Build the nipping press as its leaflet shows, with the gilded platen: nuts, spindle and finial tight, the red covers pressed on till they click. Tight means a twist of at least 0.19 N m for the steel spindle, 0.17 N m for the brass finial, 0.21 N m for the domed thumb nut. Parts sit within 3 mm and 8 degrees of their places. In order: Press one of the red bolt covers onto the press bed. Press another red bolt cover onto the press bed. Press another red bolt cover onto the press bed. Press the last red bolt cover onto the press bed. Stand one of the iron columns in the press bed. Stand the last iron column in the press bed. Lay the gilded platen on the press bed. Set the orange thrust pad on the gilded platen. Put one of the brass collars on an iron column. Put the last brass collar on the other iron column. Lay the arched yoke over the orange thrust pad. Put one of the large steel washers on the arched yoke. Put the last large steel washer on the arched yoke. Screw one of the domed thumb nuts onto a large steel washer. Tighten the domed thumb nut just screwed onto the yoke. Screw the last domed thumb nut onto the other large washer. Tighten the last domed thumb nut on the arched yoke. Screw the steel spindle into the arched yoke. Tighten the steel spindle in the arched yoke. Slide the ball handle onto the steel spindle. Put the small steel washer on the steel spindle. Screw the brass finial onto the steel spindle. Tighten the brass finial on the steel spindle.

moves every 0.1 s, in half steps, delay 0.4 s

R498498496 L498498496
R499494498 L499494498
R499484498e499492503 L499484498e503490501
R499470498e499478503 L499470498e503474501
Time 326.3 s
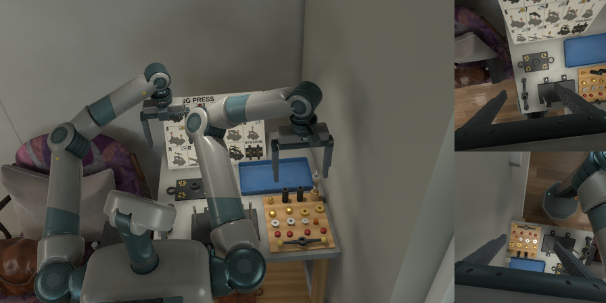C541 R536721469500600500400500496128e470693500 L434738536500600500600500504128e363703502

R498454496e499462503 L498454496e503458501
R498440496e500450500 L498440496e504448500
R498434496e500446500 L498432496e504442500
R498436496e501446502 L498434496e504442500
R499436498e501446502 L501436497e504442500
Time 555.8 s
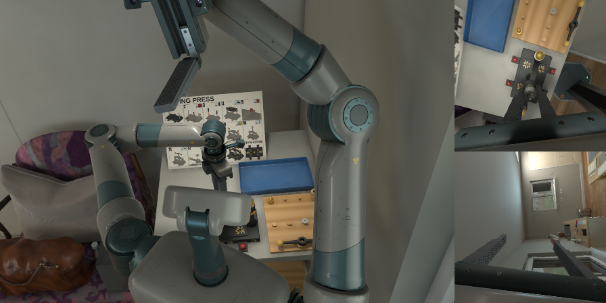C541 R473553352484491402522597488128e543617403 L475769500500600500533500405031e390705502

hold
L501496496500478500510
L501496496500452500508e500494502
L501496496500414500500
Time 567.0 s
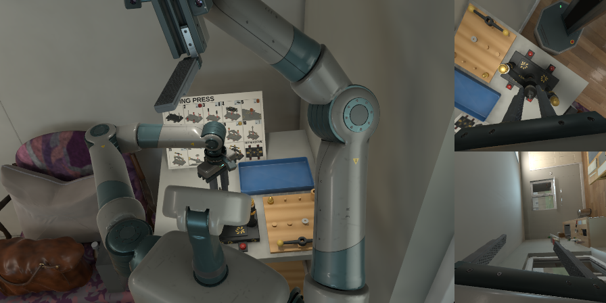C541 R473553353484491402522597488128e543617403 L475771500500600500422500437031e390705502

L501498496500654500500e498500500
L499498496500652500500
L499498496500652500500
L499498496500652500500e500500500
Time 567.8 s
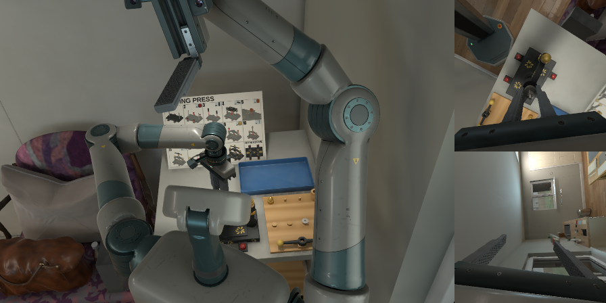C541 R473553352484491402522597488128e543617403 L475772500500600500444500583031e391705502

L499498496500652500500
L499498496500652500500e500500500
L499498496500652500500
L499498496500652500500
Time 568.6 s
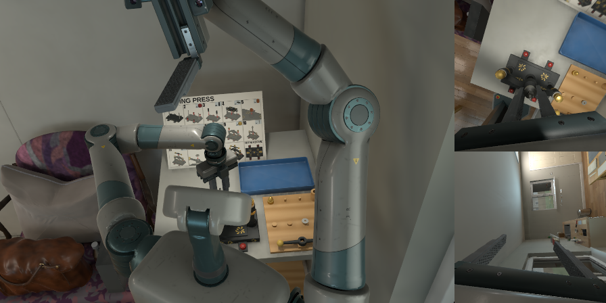C541 R473553352484491402522597488128e543617403 L475772500500600500588500547031e390705502

L500498498500652500500
L500498498500652500500e504498501
L502498498500646500500
L501498496500606500500
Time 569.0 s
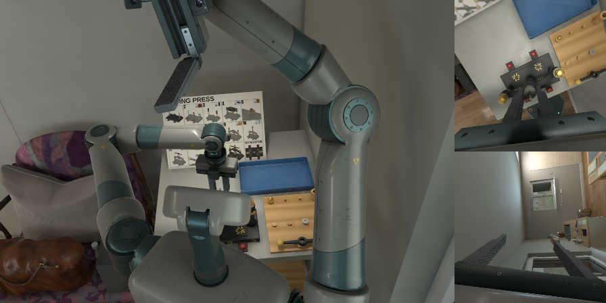C541 R473553352484491402522597488128e543617403 L475772500500600500594500465031e390705501

L501498496500562500500
hold
hold
hold
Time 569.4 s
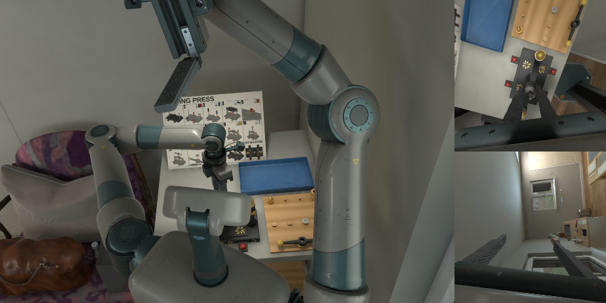C541 R473553352484491402522597488128e543617403 L475773500500600500539500408031e390706501

hold
L501496496500478500510
L501496496500452500508
L501496496500414500500
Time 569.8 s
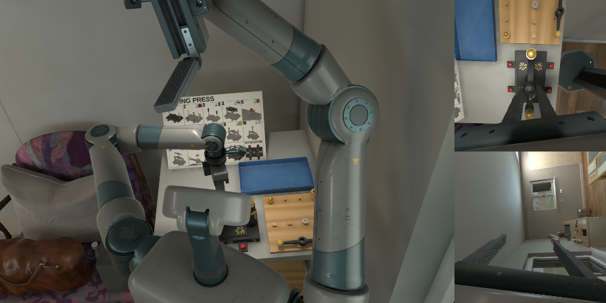C541 R473553353484491402522597488128e543617403 L475773500500600500522500402031e390706502

L500498498500386500500e500498500
L500498498500366500500
L500498498500358500500
L502498498500354500500
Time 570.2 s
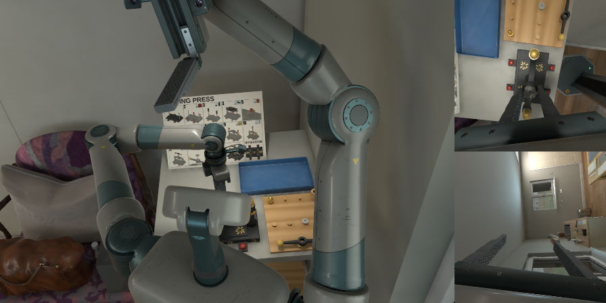C541 R473553352484491402522597488128e543617403 L475772500500600500536500407039e390706502

L502498498500354500500e502496502
L502498498500352500500
L502498498500352500500
L501498496500352500500
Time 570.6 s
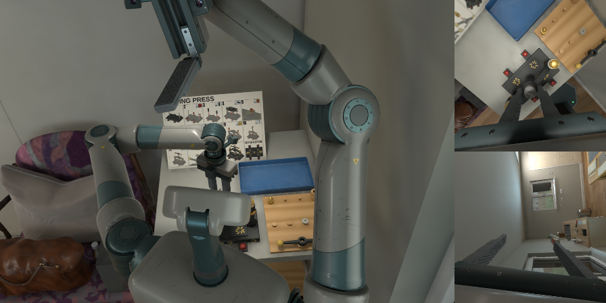C541 R473553352484491402522597488128e543617403 L475772500500600500588500453039e390706501

L501498496500352500500
L501498496500352500500e498500500
L500498498500352500500
L500498498500352500500
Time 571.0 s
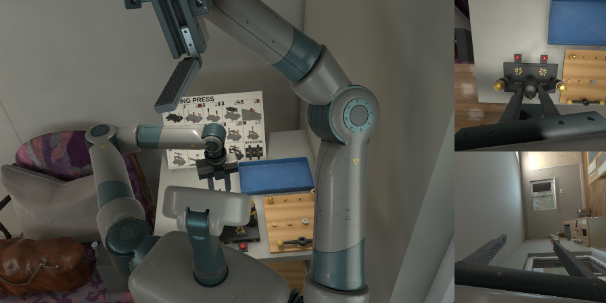C541 R473553352484491402522597488128e543617403 L475773500500600500595500532039e390705502

L502496498500354500500
L502498498500354500500e498498500
L502498498500352500500
L502498498500352500500
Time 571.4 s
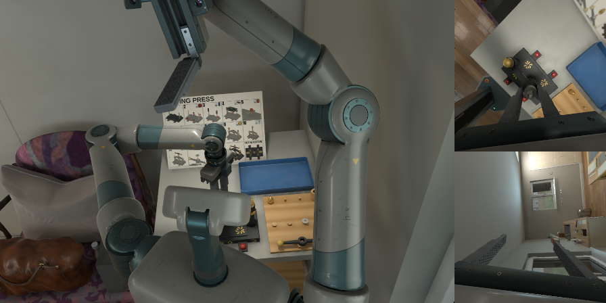C541 R473553352484491402522597488128e543617403 L475773500500600500542500591039e390706502

L501498496500360500500
L499498496500398500500
L499498496502440500500
hold
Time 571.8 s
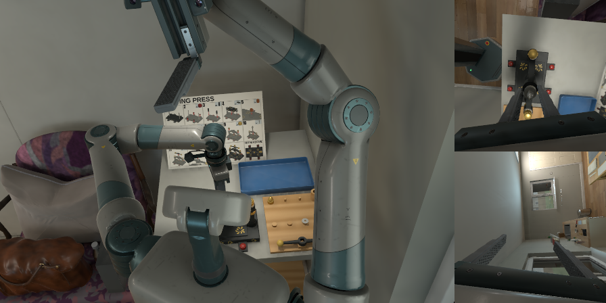C541 R473553352484491402522597488128e543617403 L475773500500600500463500593039e390706502

hold
L502498498500498500500
hold
L502498498500504500461
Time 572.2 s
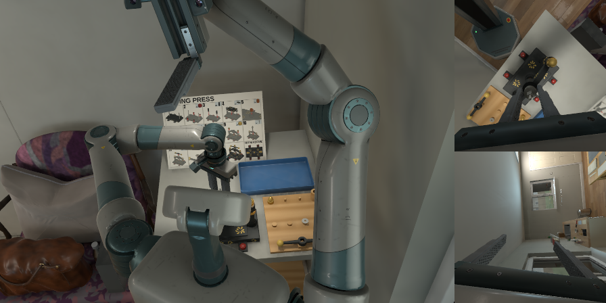C541 R473553352484491402522597488128e543617403 L475773500500600500421500561039e390706501

L502498498500522500500
L502498498500548500500e504496501
L502498498500580500500
L502498498500604500500
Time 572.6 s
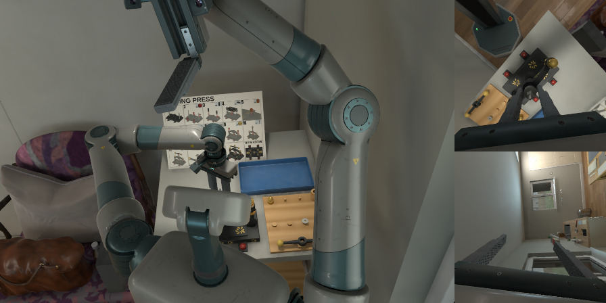C541 R473553352484491402522597488128e543617403 L475773500500600500420500560039e390706501

L502498498500620500500
L502498498500628500500e498498500
L501498496500630500500
L501498496500632500500
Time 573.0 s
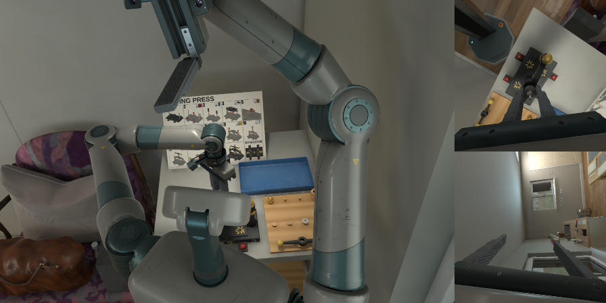C541 R473553352484491402522597488128e543617403 L475773500500600500439500580031e390706501

L501498496500632500500
L501498496500630500500e502496502
L501498496500620500500
L501498496500608500500
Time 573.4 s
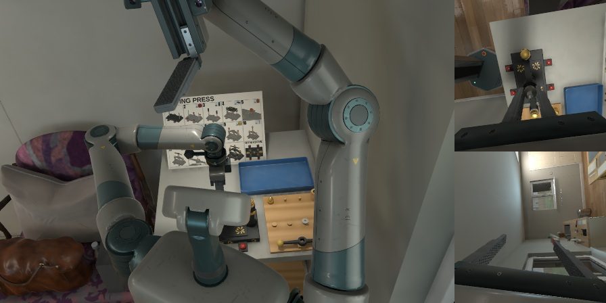C541 R473553352484491402522597488128e543617403 L475773500500600500504500600031e390706501

L501498496500600500500
L501498496500596500500
L501498496500594500500
L501498496500594500500
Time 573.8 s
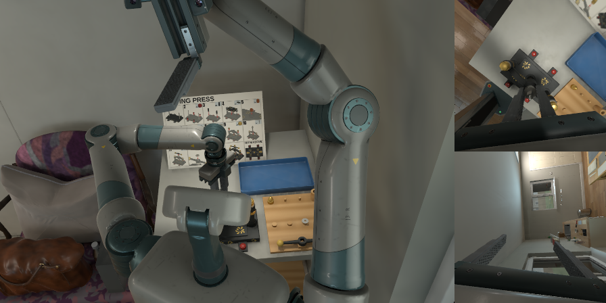C541 R473553352484491402522597488128e543617403 L475773500500600499572500569031e390705502

L501498496500594500500e498498500
L501498496500594500500
L501498496500594500500
L501498496500592500500
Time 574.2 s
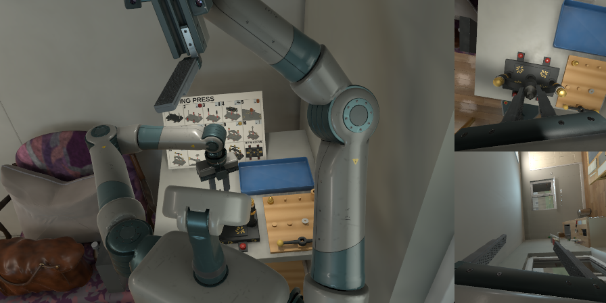C541 R473553353484491402522597488128e543617403 L475773500500600500595500530031e391706502

L501498496500474500500
hold
hold
L502498498
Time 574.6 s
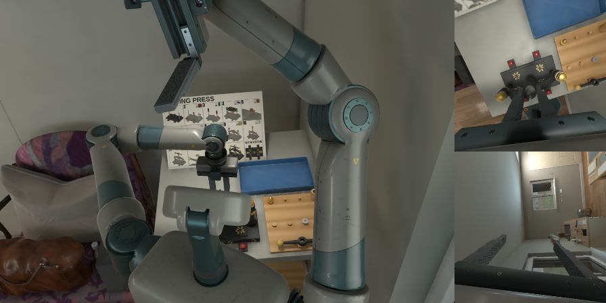C541 R473553352484491402522597488128e543617403 L475773500500600500598500480031e391706502

hold
L502498498500502500500
L502498498500520500500
L502498498500538500500
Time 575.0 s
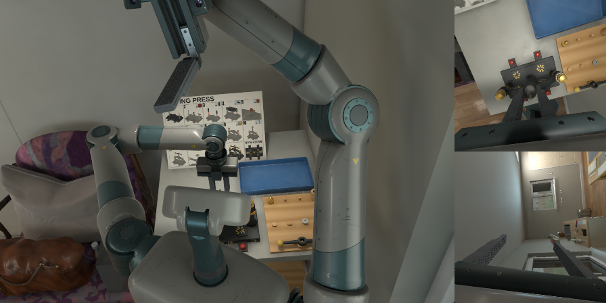C541 R473553352484491402522597488128e543617403 L475773500499600500600501493031e391706502

L500498498500548500500e500496500
L500498498500544500500
L502498498500530500500
hold
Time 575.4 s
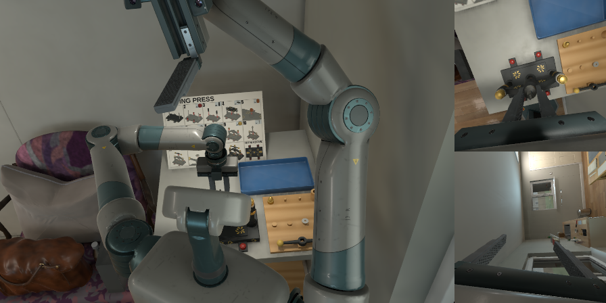C541 R473553352484491402522597488128e543617403 L475773500499600500600501491031e391707502

hold
hold
hold
L502498498500502500510
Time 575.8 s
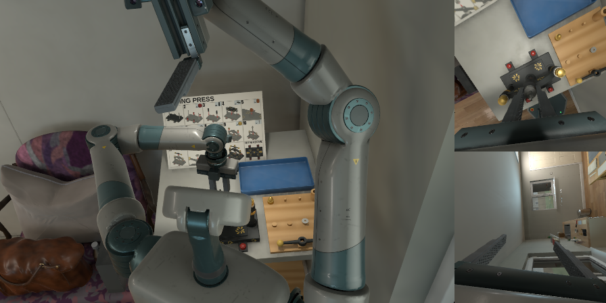C541 R473553352484491402522597488128e543617403 L475773500499600500596501471031e391706502

L502498498500502500509
L500494498
L501478496
L503456497500496500500
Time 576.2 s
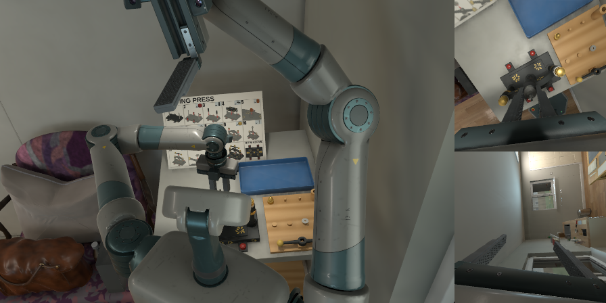C541 R473553352484491402522597488128e543617403 L475773500499600500595501470036e391706502

L516428498502476500500
L533410501502452500500
L566414502500432500500e566452520
L597434503500422500500
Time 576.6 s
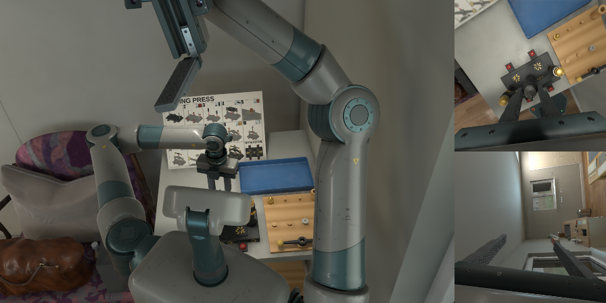C541 R473553353484491402522597488128e543617403 L475771500499600500595500470040e391705502

L619470500500416500500
L630502493500414500500
L630528487502414500500
L626546478502414500500
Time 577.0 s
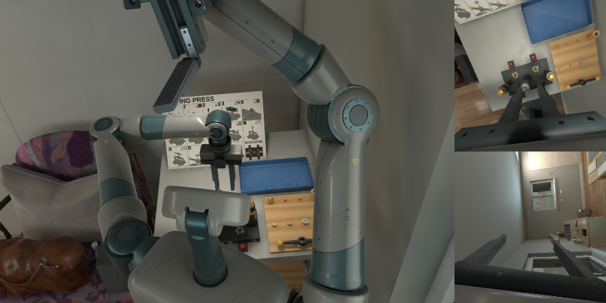C541 R473553352484492402522597488128e543617403 L481760501500600500600500495040e395700503

L620560467502414500500
L614570460502414500500
L608578451502414498500e611540500
L603582446502414498500e605540495
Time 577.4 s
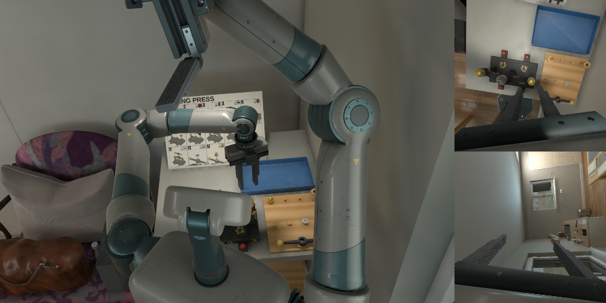C541 R474553353485492402522597488128e543617403 L501760501499600500591501540040e415697508

L595586440502414498500e600548488
Re501504504 L588590437502414498500
L584592434502414498500
L575596434502416498500
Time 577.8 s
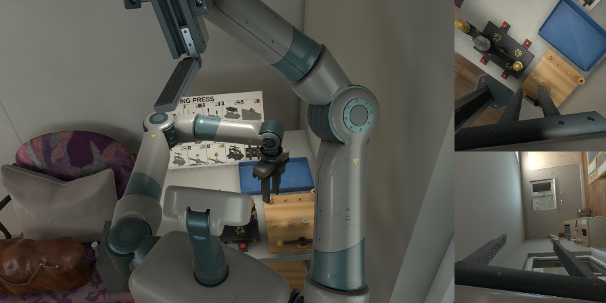C541 R473553352485492402522597488128e543617403 L519771495499600500563501578040e434702509

L566590438502432498500
L554582447502452498500
L536568461502472500500e543540482
L521552477
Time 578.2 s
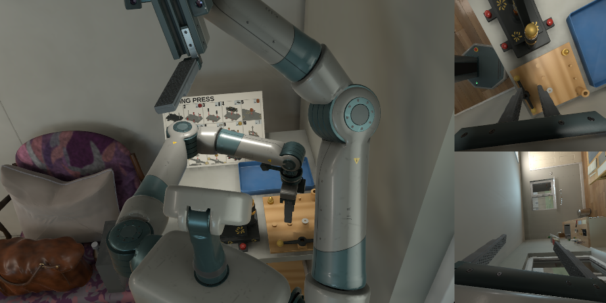C541 R473553352484492402522597488128e543617403 L533786485499600500520501598040e450711507

L511532487
hold
L501506496500500498500
L500500498
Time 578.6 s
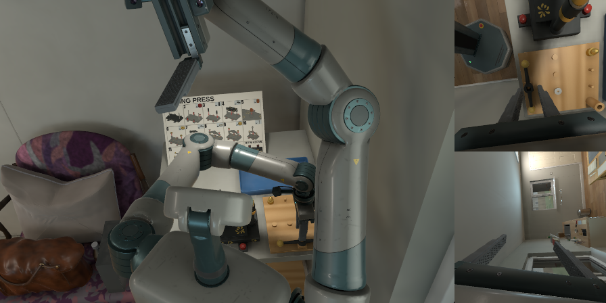C541 R474553352484492402522597488128e542617403 L541799478499600500494500600040e461720503

hold
hold
hold
hold
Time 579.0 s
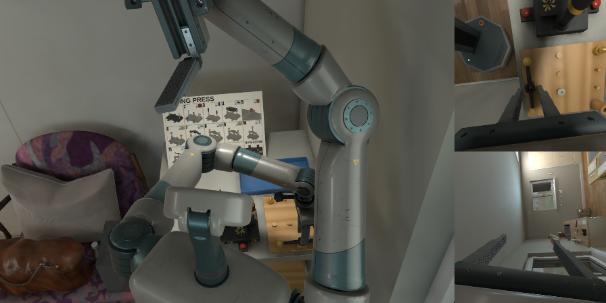C541 R473553352484492402522597488128e542617403 L542802477500600500492500600040e463722502

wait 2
L500506500500502500497
L500516500
L500524498
L500528498500502500500
L500524498
